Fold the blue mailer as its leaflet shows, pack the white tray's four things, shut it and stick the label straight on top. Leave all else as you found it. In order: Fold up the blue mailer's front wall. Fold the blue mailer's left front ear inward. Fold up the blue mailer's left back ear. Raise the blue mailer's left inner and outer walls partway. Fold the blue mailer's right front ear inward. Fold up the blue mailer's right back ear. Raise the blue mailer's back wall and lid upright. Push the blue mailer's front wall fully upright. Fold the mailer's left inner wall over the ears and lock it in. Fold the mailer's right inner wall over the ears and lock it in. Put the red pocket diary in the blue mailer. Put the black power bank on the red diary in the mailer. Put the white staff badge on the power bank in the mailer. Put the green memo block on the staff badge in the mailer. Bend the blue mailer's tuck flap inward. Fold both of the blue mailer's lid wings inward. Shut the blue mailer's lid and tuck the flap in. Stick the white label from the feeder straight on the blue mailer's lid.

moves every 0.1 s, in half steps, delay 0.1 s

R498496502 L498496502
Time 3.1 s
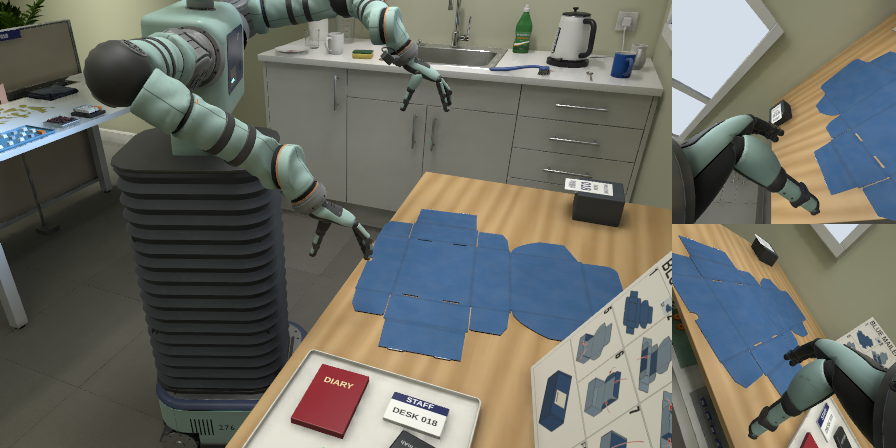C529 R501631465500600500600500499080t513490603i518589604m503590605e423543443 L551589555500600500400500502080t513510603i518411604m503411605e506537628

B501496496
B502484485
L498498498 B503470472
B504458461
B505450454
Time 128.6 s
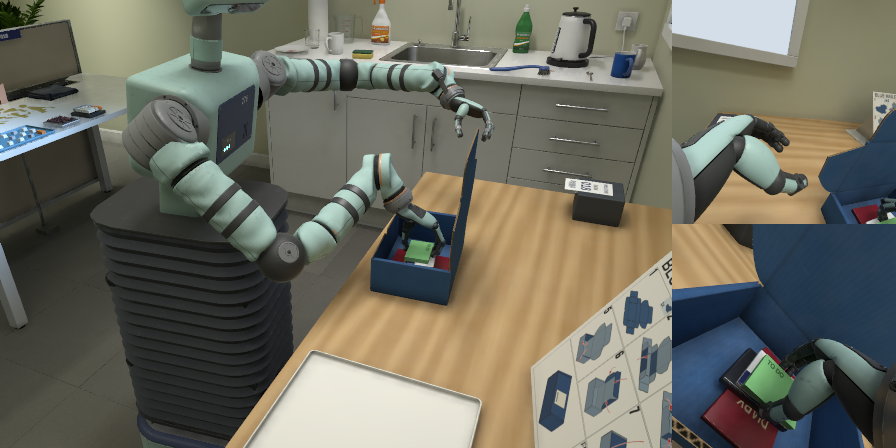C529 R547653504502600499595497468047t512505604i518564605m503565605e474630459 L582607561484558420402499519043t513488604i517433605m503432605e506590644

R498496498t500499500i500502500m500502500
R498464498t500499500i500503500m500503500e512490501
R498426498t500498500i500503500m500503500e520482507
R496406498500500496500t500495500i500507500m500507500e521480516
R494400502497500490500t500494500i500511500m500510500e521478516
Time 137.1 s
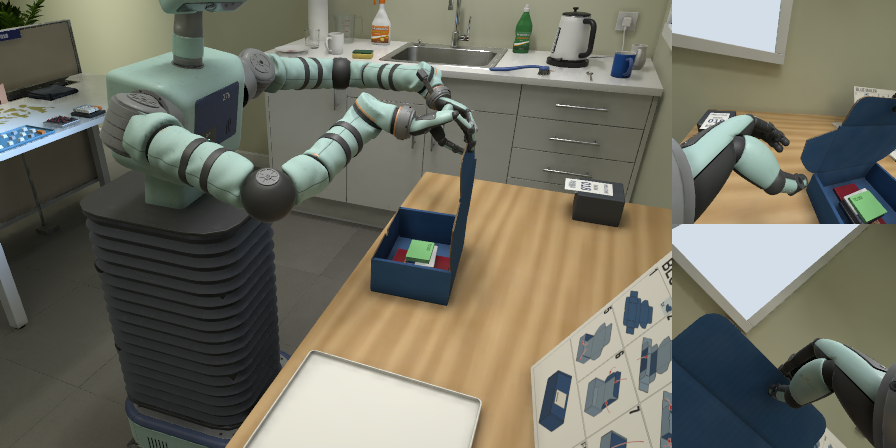C529 R562591495571566476563425479002t513529604i517544605m504544604e470596454 L571607560479558421403499526043t513488604i517433605m503432605e501590649

R465512510488500469500
R469518508490500469500e482528493
R471524506490500471500e484526495
R473530506492500477500
R478534504493500481500t501512496m500495498
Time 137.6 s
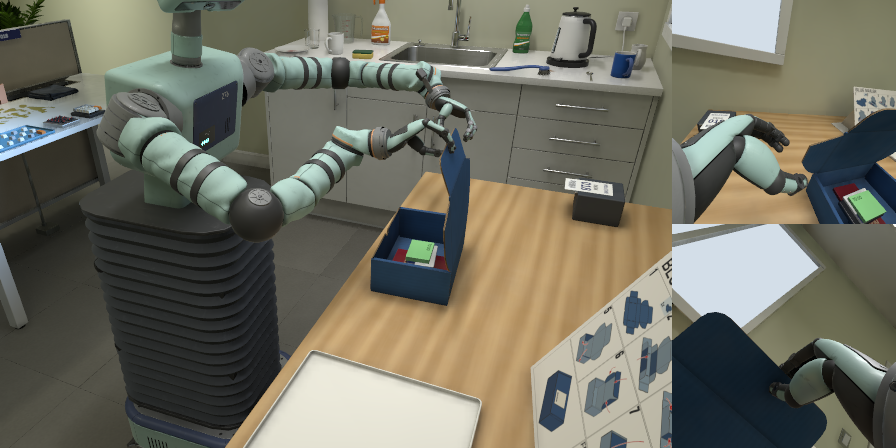C529 R554594498586542471540409486001t513532603i517547605m504545605e466604451 L571607561479558421403500526043t513488604i517433605m503432605e501589649

R484536503493500483500
R486536503495500486500t501508498i499486495m500493497
R488536501495500488500
R490538501495500488500
R492540499497500488500e494518506
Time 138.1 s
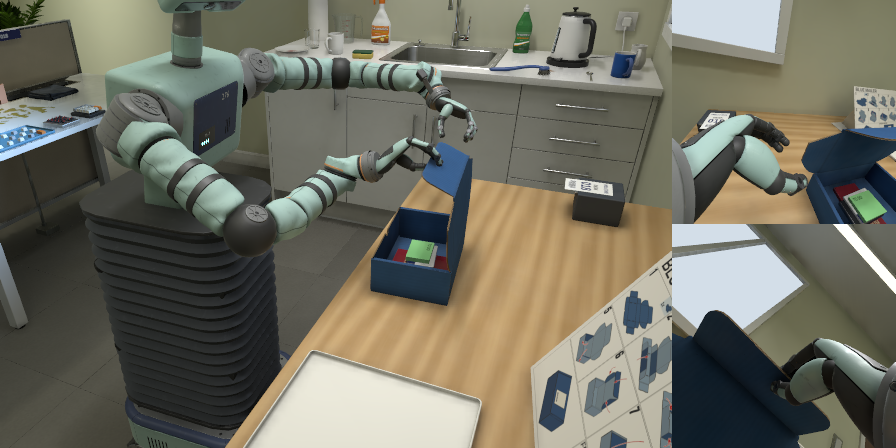C529 R549602499591527469526404492000t513534603i516545605m504545605e462612452 L571607560479558421403499526043t513488604i517433605m503432605e501590648

R496544498497500490500
R502546496497500490500t501510496i501490496
R506542494497500492500
R502514496500500500500
R496480498503500508500t501513495m500494497
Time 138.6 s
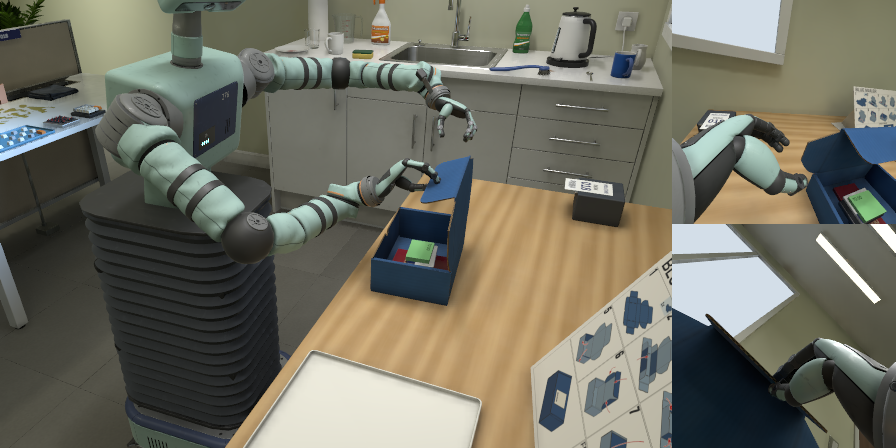C529 R549611499593517469516401495002t513531604i517545606m504547605e460617454 L571607560479558421403500526043t513488604i517433605m503432605e501590649

R494462498505500512500m500492496e505478488
R496456498505500514500e509474489
R500454498505500514500e511474491
R504456498505500512500
R502470498503500508500
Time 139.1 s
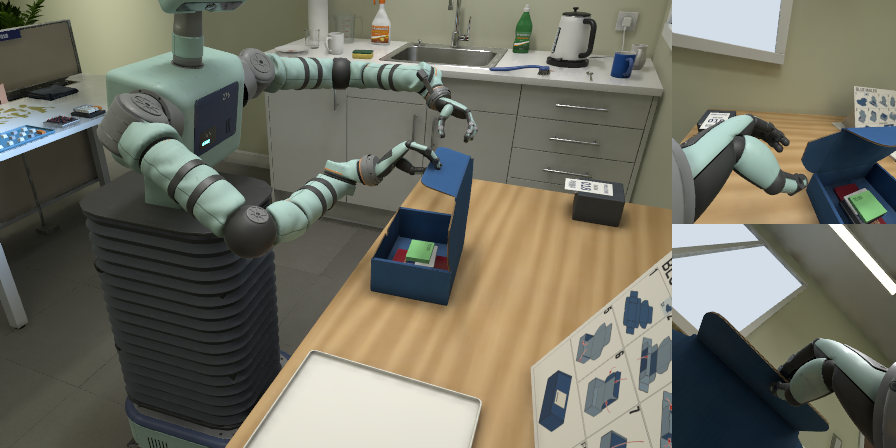C529 R550600499591530470528405490000t513533603i517544605m504544604e462611451 L571607560479558421403499526043t513488604i517433605m503432605e501590649

R498486498
hold
hold
Rt500507497i500493497m500496498
Rt500502499i500497499m500499499
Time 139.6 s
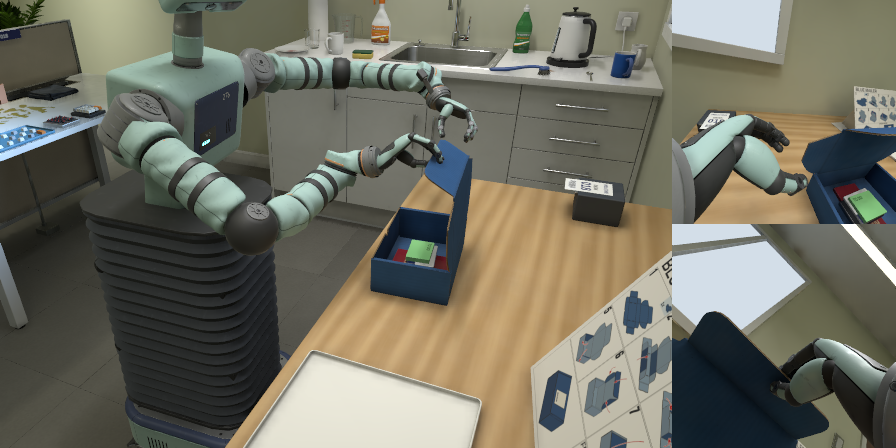C529 R550599499590531470530405490000t513533603i518544605m504544604e463610451 L571607560479558421403499526043t513488604i517433605m503432605e501590649

Rt500499500i500501500m500501500
Rt500499500m500501500
Rt500498500i500502500m500502500
Rt500498500i500502500m500502500
Rt500494501i500507500m500507500
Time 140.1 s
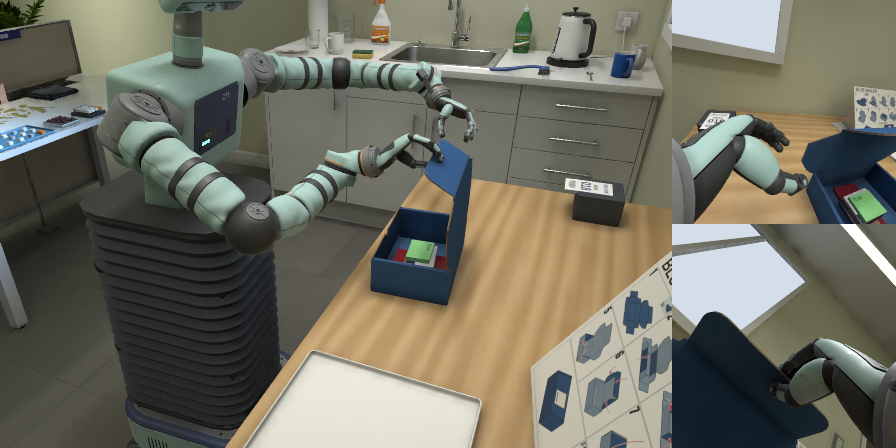C529 R550599499590531470530405490003t513531603i518546606m503547605e463610451 L571607560479558421403499526043t513488604i517433605m503432605e501590649

Rt500487501i500514500m500512500
Ri500513500m500512501
hold
Rm500504500
hold
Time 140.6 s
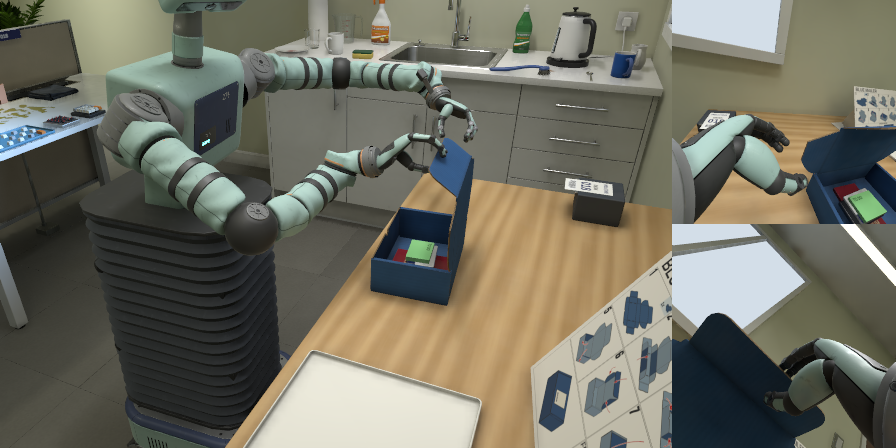C529 R550599499590531470530405490029t513518604i518561606m503560605e463610451 L571607560479558421403499526043t513488604i517433605m503432605e501590649

hold
hold
hold
R475490506t500497500i500503499m500503500 L500498494
R451482509t500494500i500506499m500506500 L503500488500498500500
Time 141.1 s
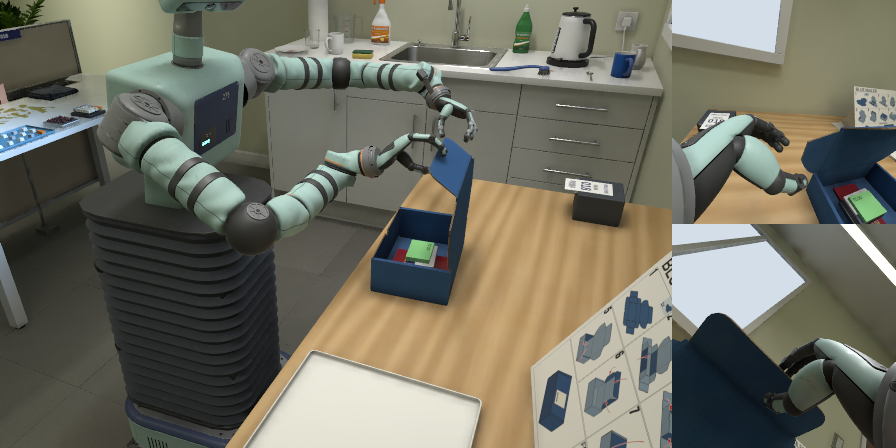C529 R549599499590531470530405490031t513518604i518561606m503561605e463610451 L571607560479558421403499526043t513488604i517433605m503432605e501590649

R443480490506506502500i500506500 L503500486
R444484464514512505500e473522484 L503500486
R454492437520516507500e468522478 L503500488500498498500
R464496415524520508500e462524475 L505500488
R469498406525522510500e460526477 L505502486500498500500
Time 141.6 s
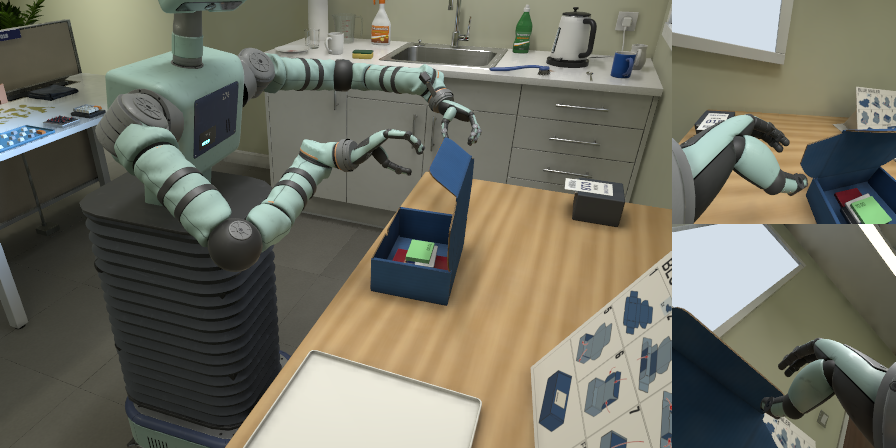C529 R536596490586539466533408476042t513512604i518567605m503567605e456616447 L573608557480558421403500524043t513488604i517433605m503432605e503590646

R469498404525522510500e459524479 L505502486500498500500
R469498404525524510500e461520483 L503500488500498500500
R471500404527522512500e463516485 L503498488
R479504406533514514500e461510479 L505500488500498498500
R488508411539504515500e462502473 L505502488
